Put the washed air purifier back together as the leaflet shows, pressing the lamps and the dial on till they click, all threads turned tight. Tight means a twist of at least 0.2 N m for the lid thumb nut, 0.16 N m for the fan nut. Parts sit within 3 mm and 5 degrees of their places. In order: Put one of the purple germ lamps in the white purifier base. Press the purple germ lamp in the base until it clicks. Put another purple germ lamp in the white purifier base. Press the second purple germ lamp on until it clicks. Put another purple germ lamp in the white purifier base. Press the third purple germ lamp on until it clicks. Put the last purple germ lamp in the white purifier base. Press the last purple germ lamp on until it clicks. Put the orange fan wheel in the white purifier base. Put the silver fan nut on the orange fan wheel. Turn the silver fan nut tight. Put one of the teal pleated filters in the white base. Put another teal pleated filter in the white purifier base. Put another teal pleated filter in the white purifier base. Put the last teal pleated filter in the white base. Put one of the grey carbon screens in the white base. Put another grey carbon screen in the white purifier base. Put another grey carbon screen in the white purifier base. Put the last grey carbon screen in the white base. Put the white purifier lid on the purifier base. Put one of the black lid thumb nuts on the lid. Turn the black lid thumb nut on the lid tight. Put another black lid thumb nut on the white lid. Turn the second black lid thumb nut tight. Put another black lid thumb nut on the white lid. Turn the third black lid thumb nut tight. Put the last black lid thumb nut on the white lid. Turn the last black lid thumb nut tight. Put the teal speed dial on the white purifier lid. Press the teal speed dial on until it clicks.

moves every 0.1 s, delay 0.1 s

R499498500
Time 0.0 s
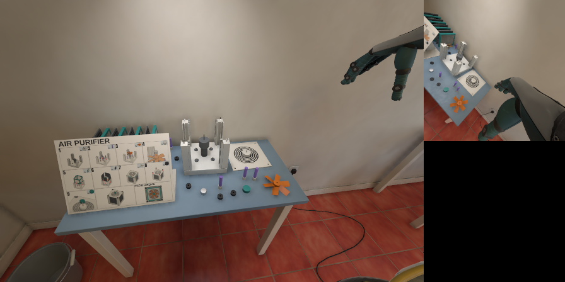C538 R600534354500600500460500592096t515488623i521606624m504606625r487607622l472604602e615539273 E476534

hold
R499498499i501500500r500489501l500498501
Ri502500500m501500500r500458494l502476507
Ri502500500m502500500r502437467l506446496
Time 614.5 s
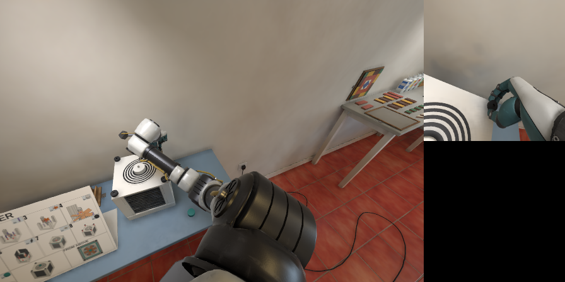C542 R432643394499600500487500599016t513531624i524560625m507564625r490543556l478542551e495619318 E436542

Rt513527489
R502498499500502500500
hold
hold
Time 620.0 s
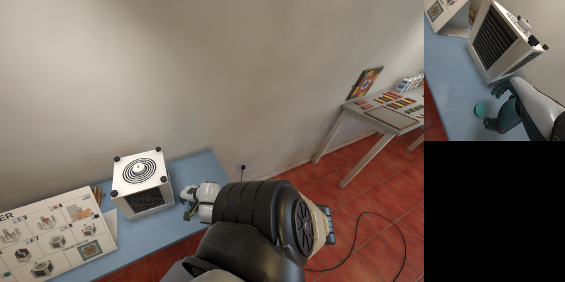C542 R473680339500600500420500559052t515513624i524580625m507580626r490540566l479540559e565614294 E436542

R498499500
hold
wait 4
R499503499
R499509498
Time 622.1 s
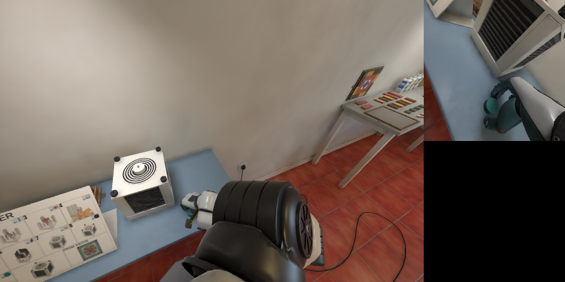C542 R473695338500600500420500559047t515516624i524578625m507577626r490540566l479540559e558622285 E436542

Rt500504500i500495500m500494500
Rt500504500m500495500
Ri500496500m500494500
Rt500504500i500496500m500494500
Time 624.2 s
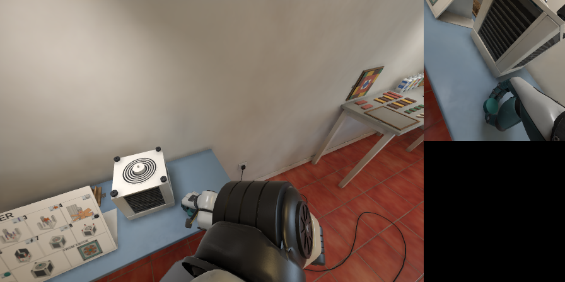C542 R473694339500600500420500559029t516523624i524567625m506566625r490541557l479541552e559622286 E436542

R494458493500504500500
R490453487r500501499l500500499
R486450482500503500500t500516496i499494498m500491497
R484451478t500518496i499493498m500490497r500502499
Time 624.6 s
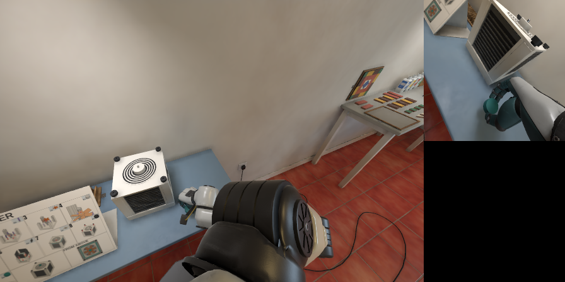C542 R471678335499600500422499563029t515523624i524567625m506566625r490542557l478542551e563618288 E436542

R481453477t501520495i499492498m500489496
R476455482499502499500
R471455490499504499500m499489496
R467458502500506499500
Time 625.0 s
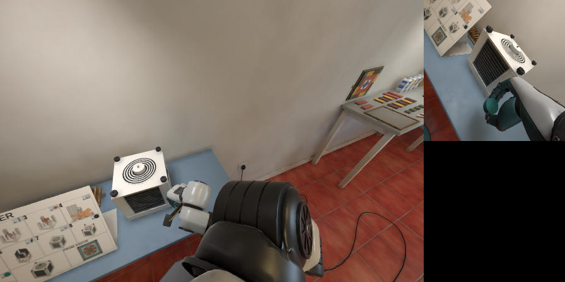C542 R463657327500600500424499565028t515523624i524567625m507566625r490543556l478542551e553626279 E436542

R464463514500508500500
R463469525500509500500
R463474531500510499500
R464477534500511499500
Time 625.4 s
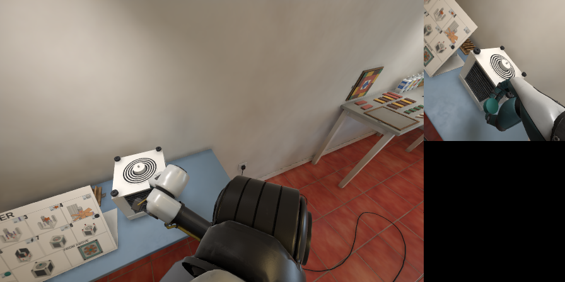C542 R449641332500600500432500573028t515523624i524567625m506566625r490543556l478542551e524636281 E436542

R464478535500510500500
R465478536501510500500
R466478535501510500500
R466478534501509500500
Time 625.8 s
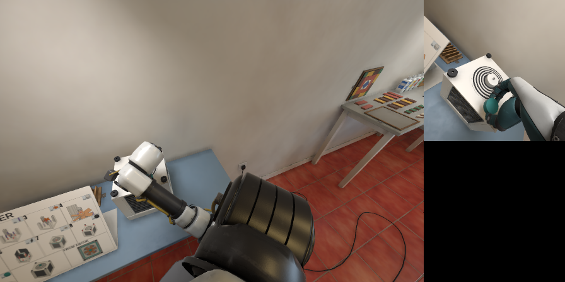C542 R434632348501600500444501583028t515523624i524567625m506566625r490543556l478542551e500633294 E436542

R468481532501508501500
R474494526501506501500
R482508519500504500500
R491515509500502500500
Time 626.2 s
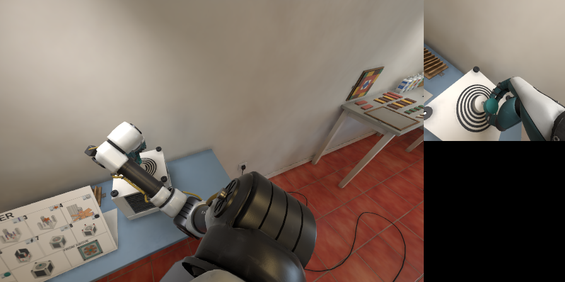C542 R421626362500600500454500589028t515523624i524567625m506566625r490543556l478542551e484625302 E436542

R497514502
R500508498
hold
hold
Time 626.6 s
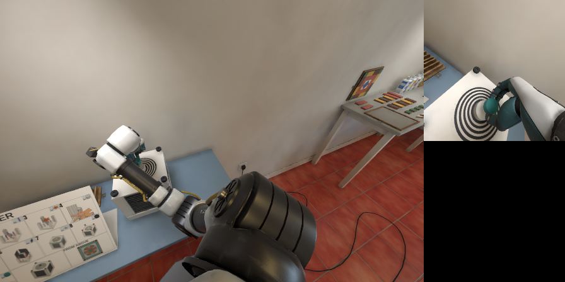C542 R418632365501600500456501590028t515523624i524567625m506566625r490543556l478542551e484625302 E436542

hold
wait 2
R502498498
hold
hold
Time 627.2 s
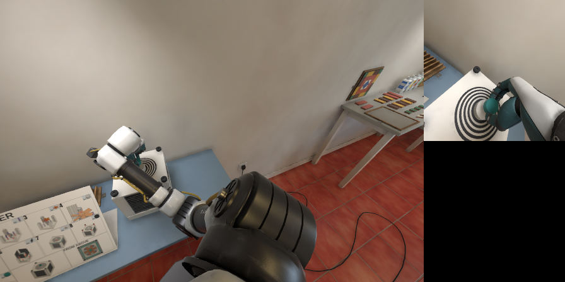C542 R418632364500600500456500590028t515523624i524567625m506566625r490543556l478542551e484625302 E436542

R500497499
hold
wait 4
R501499498
R500501497
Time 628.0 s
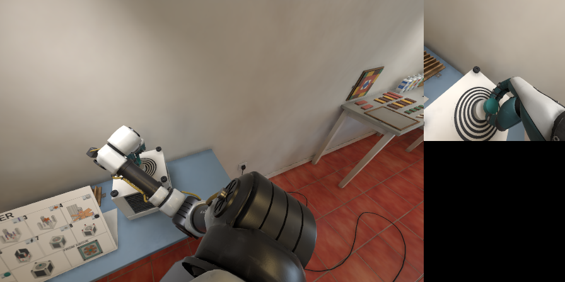C542 R418632364500600500456500590028t515523624i524567625m506566625r490543556l478542551e484625302 E436542

R500503497
R500504498
R501504498
R501504498
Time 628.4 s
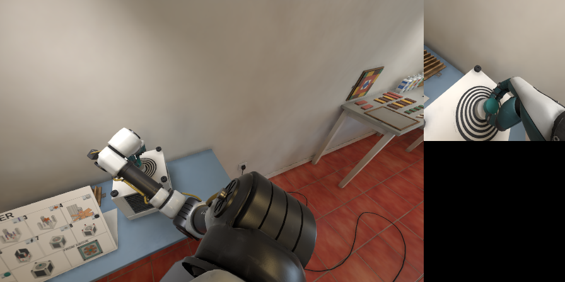C542 R418634364500600500456500590028t515523624i524567625m506566625r490543556l478542551e485626301 E436542

R500504499
R500504499
R501503498
R501503498
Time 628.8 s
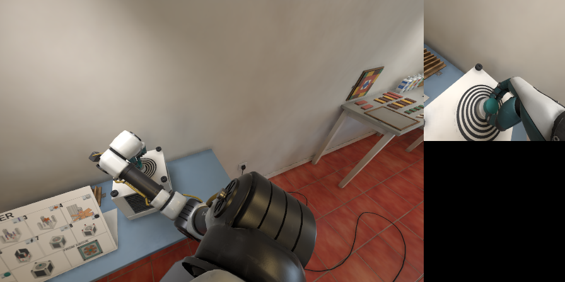C542 R418636364501600500456501590028t515523624i524567625m506566625r490543556l478542551e485626301 E436542

R500503499m500488495
R500504499
R500502498
R500498499
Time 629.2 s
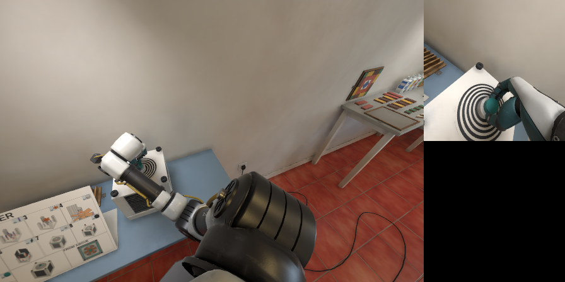C542 R418638364500600500456500590028t515523624i524567625m507565625r490543556l478542551e486627300 E436542

hold
R500498498
hold
hold
hold
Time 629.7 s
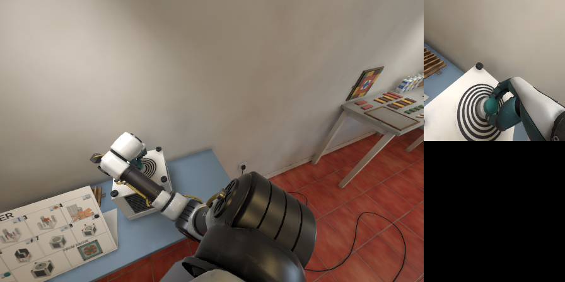C542 R418638364500600500456500590028t515523624i524567625m507566625r490543556l478542551e486627300 E436542

Rt502523494i498491498m499487494
R500500498t503535487i498485495m499481491r500500501l501500501
R500502498t504540484i498482494m499479489
R500504498t505541483i498481494m499478489
R500504498r500500499
